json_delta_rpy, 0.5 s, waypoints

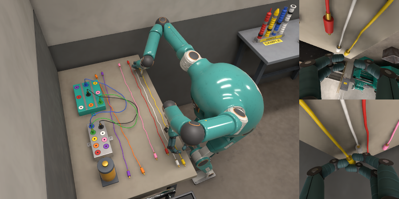R 348 -472 26, 2 -67 -74, 92 -29 28, 0, tips 0 -10 129, 12 14 132, -12 -2 127. L 350 223 41, -3 72 -69, -94 -26 -23, 20, tips 0 19 130, 12 -19 131, -12 -18 131. Base. Camera 708 741 1162, -22 -61 -76, -94 33 0

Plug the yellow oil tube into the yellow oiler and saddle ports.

{"right": {"position": {"x": 9.9, "y": -49.9, "z": 11.9}, "rotation": {"roll": -0.1, "pitch": 0.0, "yaw": 0.0}, "thumb": {"thumb_x": 0.0, "thumb_y": 9.5, "thumb_z": -5.6}, "index": {"index_x": 0.0, "index_y": -15.9, "index_z": -8.4}, "middle": {"middle_x": 0.0, "middle_y": -0.2, "middle_z": -0.1}}, "left": {"position": {"x": -0.1, "y": -0.2, "z": 0.0}, "thumb": {"thumb_x": 0.0, "thumb_y": -0.1, "thumb_z": 0.1}, "index": {"index_x": 0.0, "index_y": -0.3, "index_z": 0.0}, "middle": {"middle_x": 0.0, "middle_y": -0.8, "middle_z": 0.2}}, "base": {"forward": -0.1, "left": -0.1, "turn_left": 0.0}}
